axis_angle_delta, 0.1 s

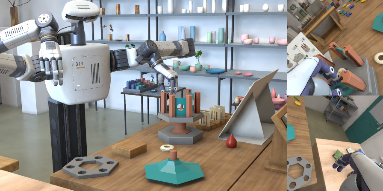R 452 -312 319, 0 0 -100, 93 -36 0, 67, tips 15 6 124, 24 88 125, 7 88 126, -10 41 66, -21 39 59. L 465 205 193, 1 4 -100, -95 -32 -3, 5, tips 15 -35 124, 24 -55 126, 6 -56 125, -10 -42 56, -22 -42 51. Base. Camera 1728 -913 547, -77 60 -21, 62 79 -2

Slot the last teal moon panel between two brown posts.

right position: 0.0 0.0 0.0; gripper: 6.8; thumb: 0.0 0.0 0.0; index: 0.0 0.0 0.0; middle: 0.0 0.0 0.0; ring: 0.0 0.0 0.0; little: 0.0 0.0 0.0
left position: 0.0 0.0 1.3; rotation: -0.17 -0.98 0.09 0.1; gripper: 2.5; thumb: 0.0 1.0 0.0; index: 0.1 -1.3 -0.1; middle: 0.0 -1.1 0.0; ring: 0.0 0.2 0.2; little: 0.0 0.1 0.3
base: 0.0 0.0 0.0
